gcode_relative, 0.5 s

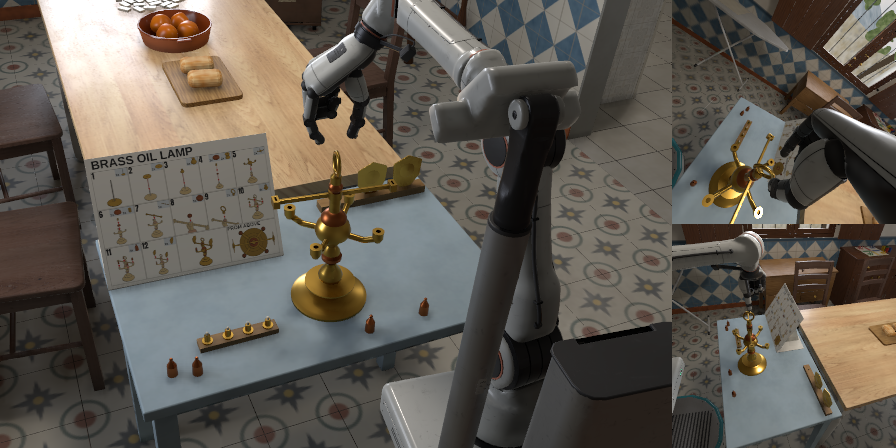R 559 186 1186, 3 -11 -99, 4 99 -11, 25, tips 21 34 177, 22 100 178, 9 61 105, -14 57 93, -30 55 84. Camera -686 578 1975, 75 -24 -62, -27 -96 5

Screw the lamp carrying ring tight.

G91 G1 X0.8 Y0.3 Z15.8 A0.4 B-0.1 C-20.0 S25.2
